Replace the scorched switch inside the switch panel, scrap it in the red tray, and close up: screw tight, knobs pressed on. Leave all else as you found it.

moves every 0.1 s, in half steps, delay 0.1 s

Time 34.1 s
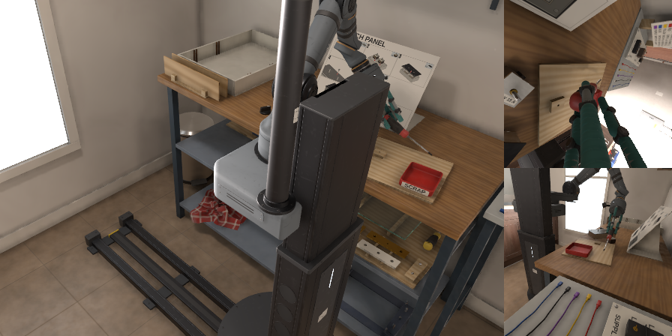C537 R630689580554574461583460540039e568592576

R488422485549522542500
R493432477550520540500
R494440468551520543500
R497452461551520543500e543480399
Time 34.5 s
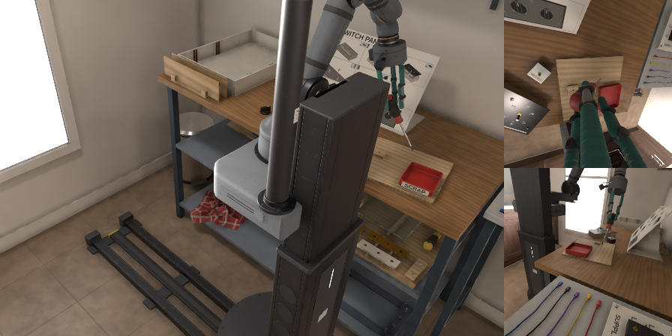C537 R626673577523596487597479514039e569578551

R499462455549520542500
R493480458543516536500
R486496468534514529500
R474514483521508518500
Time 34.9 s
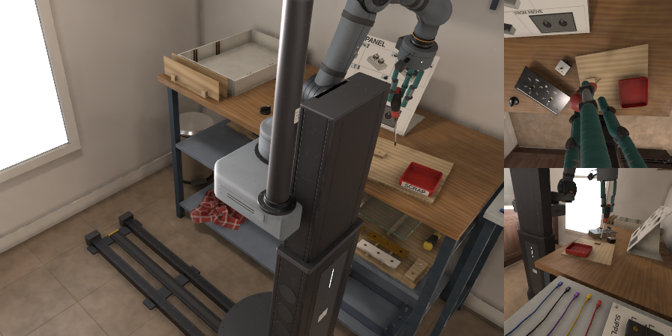C537 R625665568493597521600507498039e578575531

R472524497508504507500
R480518502
hold
hold
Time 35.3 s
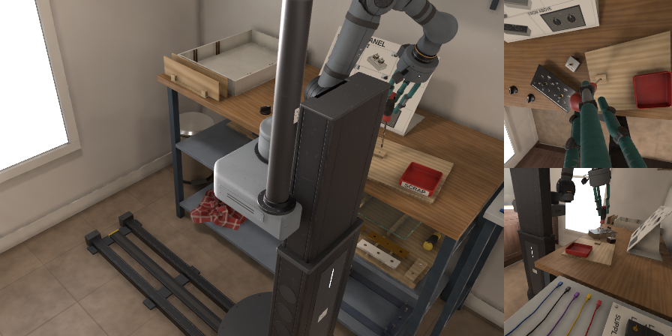C537 R619668566487594531599516495039e579574527

hold
hold
hold
R497504503497500501500
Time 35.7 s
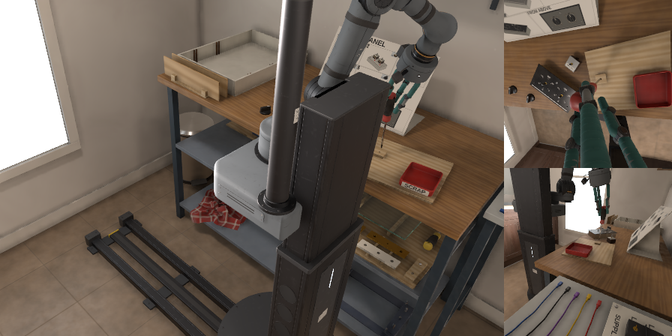C537 R620668566487594531599516495039e579574527

R497510503496500501500
R496512505
R497510503496500499500
R497506501
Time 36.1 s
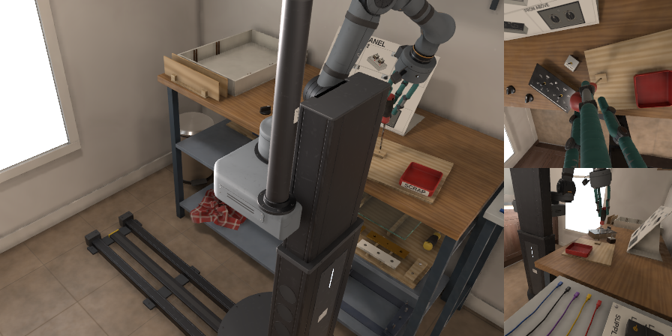C537 R619670567486595529599516494039e579574529

hold
hold
hold
R501500498
R501502498
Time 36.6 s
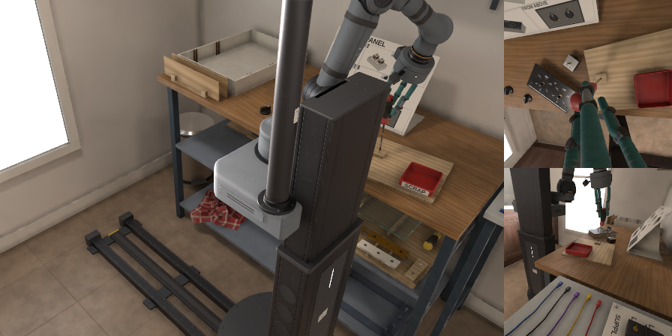C537 R619671567487595528599515494039e579575529

R501506498
R500508500
R500510500
R500510500
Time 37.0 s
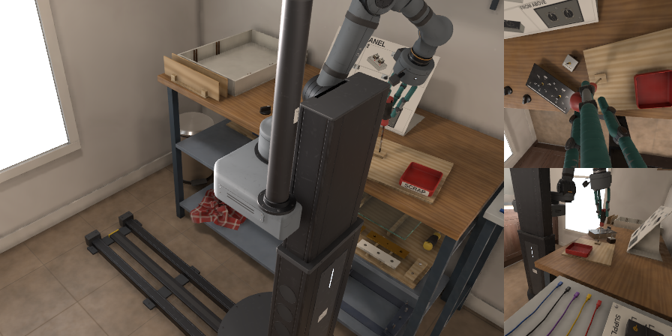C537 R619672567487595528599516494039e580575529

R501510498500500500500
R501508496
R506508489505500504500
R508508482511500506500
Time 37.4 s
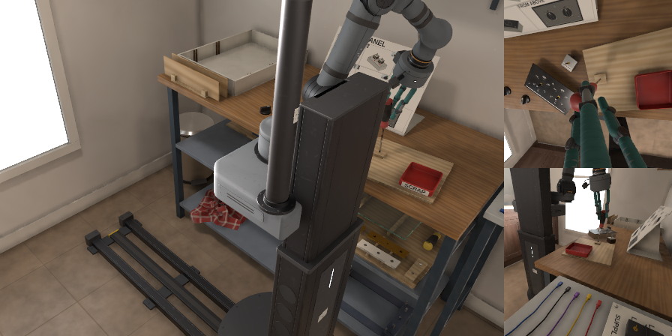C537 R619674566486594530598517495039e582575529

R509508480513500506500
R508508482511500506500
R504506489
R501506496500500500500
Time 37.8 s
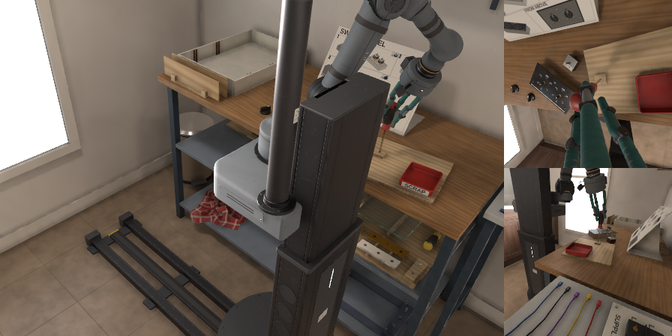C537 R621675562482591538598521496039e586576525

hold
hold
R500506500498500499516
hold
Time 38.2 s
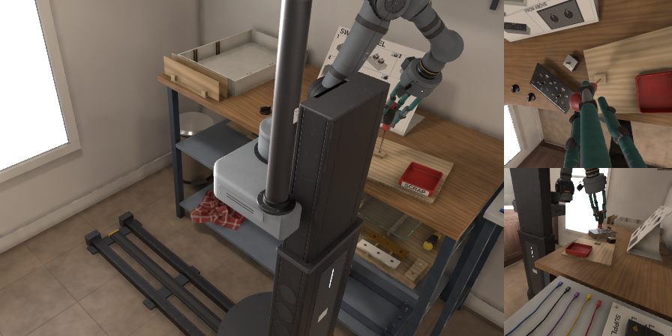C537 R621675562482591538598521496039e586576524

hold
hold
hold
hold
